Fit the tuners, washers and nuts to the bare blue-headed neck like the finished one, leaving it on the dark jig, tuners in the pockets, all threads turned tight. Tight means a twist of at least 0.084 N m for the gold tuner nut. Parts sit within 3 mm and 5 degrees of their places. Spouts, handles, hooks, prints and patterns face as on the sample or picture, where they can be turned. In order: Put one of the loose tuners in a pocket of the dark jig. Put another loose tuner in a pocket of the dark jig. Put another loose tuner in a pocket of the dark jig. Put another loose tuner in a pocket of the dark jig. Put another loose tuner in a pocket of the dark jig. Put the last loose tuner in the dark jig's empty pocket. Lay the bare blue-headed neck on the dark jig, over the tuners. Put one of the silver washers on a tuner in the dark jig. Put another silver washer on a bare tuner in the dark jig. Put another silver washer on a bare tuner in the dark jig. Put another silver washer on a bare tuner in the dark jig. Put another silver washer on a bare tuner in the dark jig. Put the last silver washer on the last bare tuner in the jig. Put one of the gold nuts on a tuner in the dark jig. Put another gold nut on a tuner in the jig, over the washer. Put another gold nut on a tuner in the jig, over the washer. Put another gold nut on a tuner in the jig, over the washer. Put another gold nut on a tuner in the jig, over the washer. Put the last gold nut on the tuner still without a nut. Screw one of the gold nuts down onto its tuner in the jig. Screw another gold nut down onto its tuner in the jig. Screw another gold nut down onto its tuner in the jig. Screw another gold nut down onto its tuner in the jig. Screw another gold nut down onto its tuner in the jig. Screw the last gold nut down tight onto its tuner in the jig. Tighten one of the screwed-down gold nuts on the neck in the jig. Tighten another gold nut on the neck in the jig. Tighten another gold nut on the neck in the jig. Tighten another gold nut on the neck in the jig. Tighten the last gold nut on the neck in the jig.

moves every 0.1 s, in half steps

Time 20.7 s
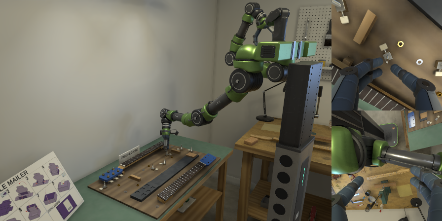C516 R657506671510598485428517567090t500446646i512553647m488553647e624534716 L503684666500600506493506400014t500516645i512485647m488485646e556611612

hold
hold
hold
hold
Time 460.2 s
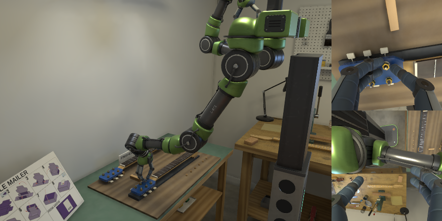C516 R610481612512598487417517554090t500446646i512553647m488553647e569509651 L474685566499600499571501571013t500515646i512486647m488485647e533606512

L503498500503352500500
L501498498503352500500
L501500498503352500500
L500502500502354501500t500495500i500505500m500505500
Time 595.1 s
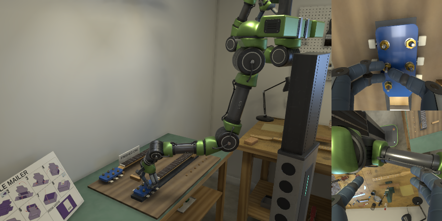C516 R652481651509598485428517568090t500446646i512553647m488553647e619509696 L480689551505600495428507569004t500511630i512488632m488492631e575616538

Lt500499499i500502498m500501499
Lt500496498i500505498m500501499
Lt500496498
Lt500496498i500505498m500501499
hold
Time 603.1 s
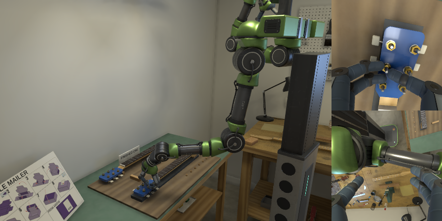C516 R652481651509598485428517568090t500446646i512553647m488553647e618509696 L480690551497600502413496548001t500509628i512487631m488494629e582617537

Lt500498500i500505498
Lt500498499
Lt500497499m500501500
hold
Lt500496499i500506497
hold
Lt500495497i500508496m500502499
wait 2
Lt500494496i500509495m500502499
hold
Lt500493496i500510495m500502499
hold
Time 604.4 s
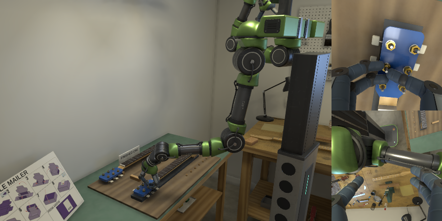C516 R652481651509598485428517568090t500446646i512553647m488553647e618509696 L480690551497600502413496548000t500508628i512487632m488497628e582617537

Lt500492495i500511494m500502499
L504502498500502500500
L504502498500508500500t500491494i500512494m500503498
L504502498500514500500
L504502498500520500500t500490493i500513493
L504502498500522500500
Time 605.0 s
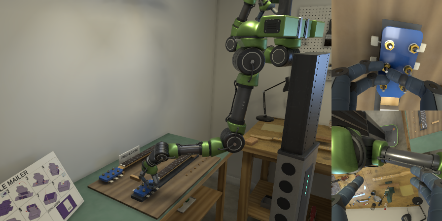C516 R652481651510598485428517568090t500446646i512553647m488553647e618509696 L480690551497600502415496553000t500508628i512487632m488499627e582617537

L504502498500524500500t500489493i500514493m500503499
L502502497500522500500
L502502497500520500500t500488492i500515492m500504498
L502502497500514500500
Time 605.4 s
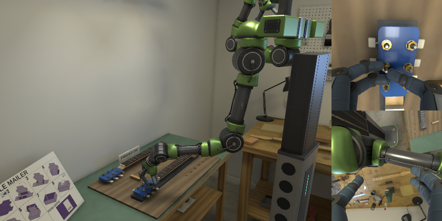C516 R652481651509598485428517568090t500446646i512553647m488553647e619509696 L480690551497600502422496562000t500508628i512487632m488499627e580617537

L504502498500512500500
L504502498500510500500
L501500498500500500500
hold
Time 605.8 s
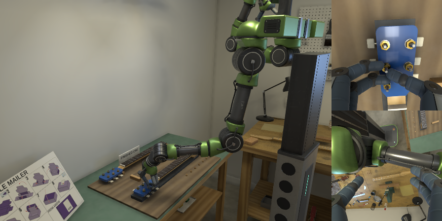C516 R652481651509598485428517568090t500446646i512553647m488553647e619509696 L480690551497600502425496566000t500508628i512487632m488500627e580617537

hold
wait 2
Lt500489493i500514493
Lt500495497i500507497m500501499
Lt500501500i500500501m500499500
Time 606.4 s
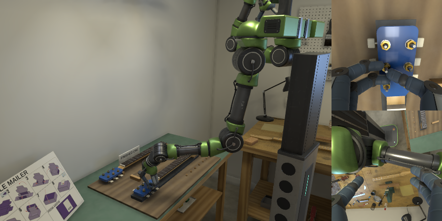C516 R652481651509598485428517568090t500446646i512553647m488553647e619509696 L480690551497600502424497565000t500508628i512487632m488500627e580617537

Lt500502500i500498500m500498500
Lt500503500i500496500m500497500
Lt500504500i500496500m500497500
Li500498500m500497500
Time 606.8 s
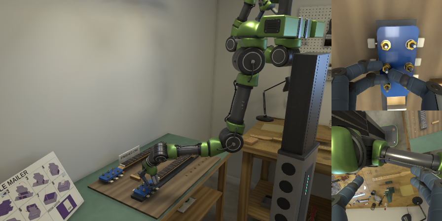C516 R652481651509598485428517568090t500446646i512553647m488553647e618509696 L480690551497600502424496565003t500511628i512484632m488497627e580617537

Lt500503500i500501500
Lt500501500m500494501
L503490500t500501501i500503499m500493502
L504480498m500494503
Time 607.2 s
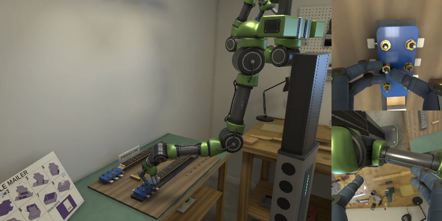C516 R652481651510598485428517568090t500446646i512553647m488553647e619509696 L480690551497600502424496565008t500513628i512485632m488491628e580617537

L512474511501488498500t500501501m500496502
L523476529501472498500t500501501
L533494544501458498500m500498501
L535516548500452500500
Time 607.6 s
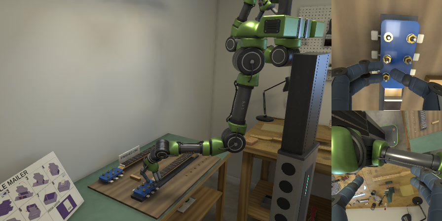C516 R651481651510598485428517568090t500446646i512553647m488553647e618509696 L483687554498600502417497556010t500514629i512486631m488488630e584617538

L527524537500460503500
L515520523
hold
hold
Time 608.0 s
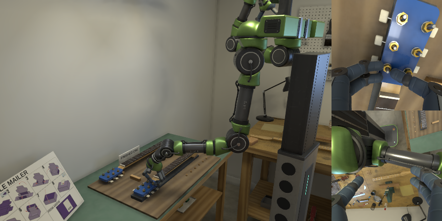C516 R652481651509598485428517568090t500446646i512553647m488553647e618509696 L486690559496600502409496541011t500514629i512486631m488487631e588617538

L501500498
hold
Lt500499500i500502499m500502500
Lt500495500i500506499m500505500
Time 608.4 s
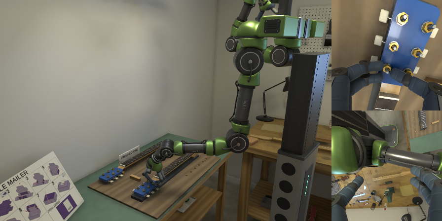C516 R652481651510598485428517568090t500446646i512553647m488553647e618509696 L486690559496600502409496541010t500514629i512487631m488487631e588617538

hold
Lt500501500i500505500m500505500
Lt500502500i500500499m500505500
Lt500496498i500503498m500502499
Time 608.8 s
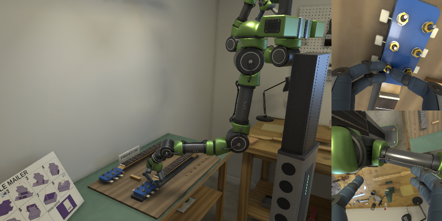C516 R652481651509598485428517568090t500446646i512553647m488553647e618509696 L486690559496600502409496541005t500513630i512489631m488494631e588617538

Lt500494497
Lt500495498
Li500504498
Lm500500499
Lt500497499i500505497m500501499
hold
Lt500496498i500506497m500501499
L503502500500504500500m500501499
L504502498500512500500t500495497i500507496m500502499
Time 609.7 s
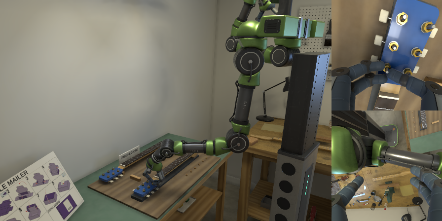C516 R652481651509598485428517568090t500446646i512553647m488553647e618509696 L486690559496600502409496541001t500509628i512488631m488495628e588617538

L504502498501518498500
L504500498501522498500t500494497i500508496
L504500498500524500500
L502500497500524500500t500493496i500509495m500502499
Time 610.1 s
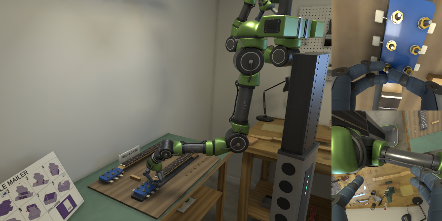C516 R652481651510598485428517568090t500446646i512553647m488553647e618509696 L486690559497600502414496550000t500509628i512488631m488496628e587617538

L502500497500524500500t500492496
L504500498500524500500i500510495m500502499
L504500498500524500500t500491495m500502499
L504502498500522500500i500511494
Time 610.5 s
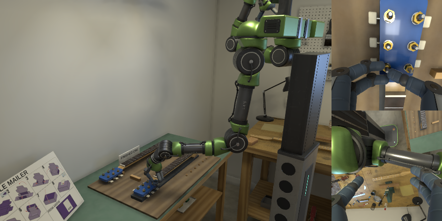C516 R652481651509598485428517568090t500446646i512553647m488553647e619509696 L486690559497600503421496561000t500509628i512488632m488498627e586617538

L504502498500522500500t500490494i500512494m500502499
L504502498500524500500
L504502498500524500500
L504502498500524500500t500489493i500513493m500503499
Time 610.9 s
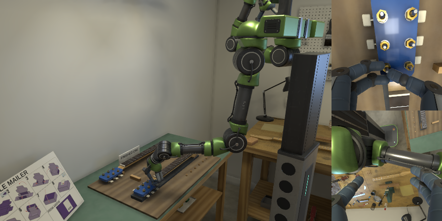C516 R652481651509598485428517568090t500446646i512553647m488553647e619509696 L486690559497600503429496570000t500509628i512488632m488499627e585617538

L502502497500524500500
L504502495500524500500t500488492i500514492m500503498
L504502495500524500500
L504502495500522500500
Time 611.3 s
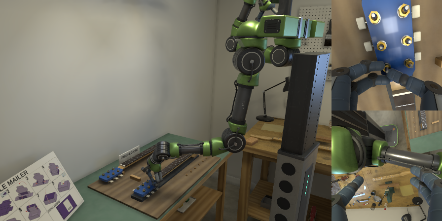C516 R652481651509598485428517568090t500446646i512553647m488553647e619509696 L486690559498600503438496579000t500509628i512488632m488500627e583617538

L504502495500522500500
L505502496500524500500
L504502495500526500500
L504502495500528500500
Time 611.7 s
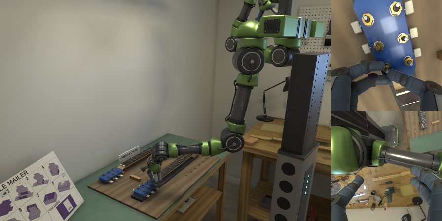C516 R652481651509598485428517568090t500446646i512553647m488553647e619509696 L486690559498600503449496586000t500509628i512488632m488500627e581617538

L504502495500530500500
L504502495500532500500
L504502495500528500500
L504502495500522500500
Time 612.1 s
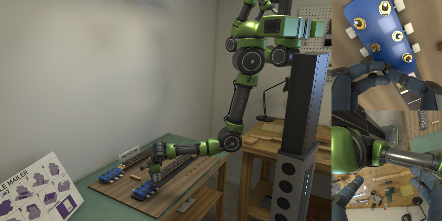C516 R652481651509598485428517568090t500446646i512553647m488553647e619509696 L486690559498600504463496593000t500509628i512488632m488500627e578616537

L504502495500516500500
L504502495500512500500
L504502495500512500500
L504502495501512498500
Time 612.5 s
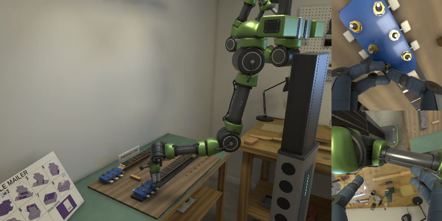C516 R652481651509598485428517568090t500446646i512553647m488553647e619509696 L486690558498600504470496595000t500509628i512488632m488500627e577616537

L504502495501512498500
L504502495500510500500
L504502495498510499500
L504502495498512499500
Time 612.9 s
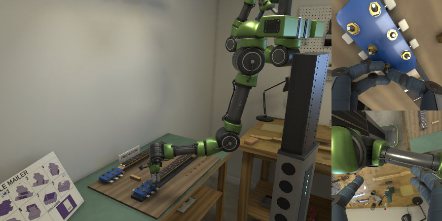C516 R652481651509598485428517568090t500446646i512553647m488553647e619509696 L486690558499600504476496597000t500509628i512488632m488500627e576616537

L504502495500512500500
L504502495500512500500t500487492i500515491m500503498
L504502495500510500500
L504502495500510500500
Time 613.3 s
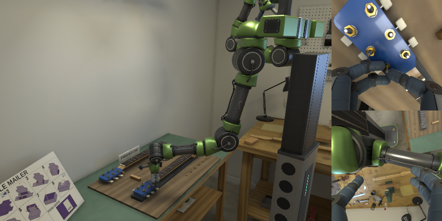C516 R652481651509598485428517568090t500446646i512553647m488553647e619509696 L486690558499600504482496598000t500509628i512488632m488500626e575616537

L504502495500510500500
L504502495500510500500
L504502495500510500500
L504502495500508500500
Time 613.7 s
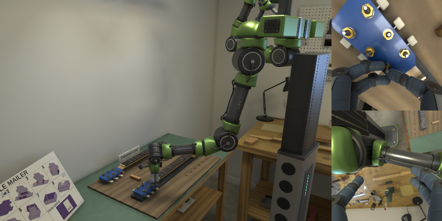C516 R652481651509598485428517568090t500446646i512553647m488553647e619509696 L486690558499600504486496599000t500509628i512488632m488500626e574616537

L501498498500500500500
hold
L501498498500496500500
hold
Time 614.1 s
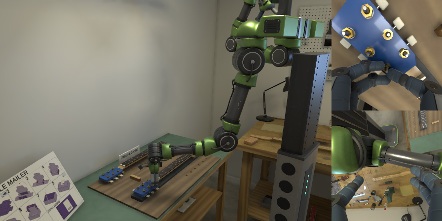C516 R652481651510598485428517568090t500446646i512553647m488553647e619509696 L486689558500600504486496599000t500509628i512488632m488500627e574616537

hold
Lt500490494i500513493
Lt500496498i500505498m500501500
Lt500501500i500499500m500499500
Lt500502500i500498500m500498500
